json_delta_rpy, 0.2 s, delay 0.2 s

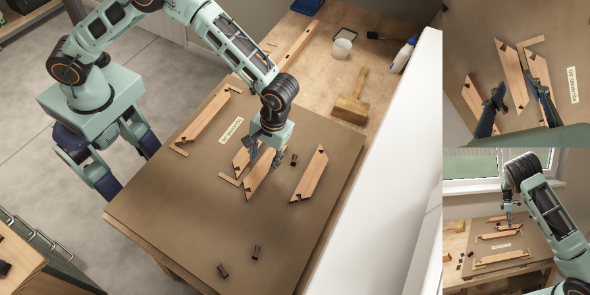R 602 124 106, -1 -1 -100, -100 5 1, 57. Base. Camera 754 -329 864, -31 46 -83, 83 55 0

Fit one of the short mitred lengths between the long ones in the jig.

{"arm": {"position": {"x": 0.9, "y": 0.5, "z": -3.7}}}
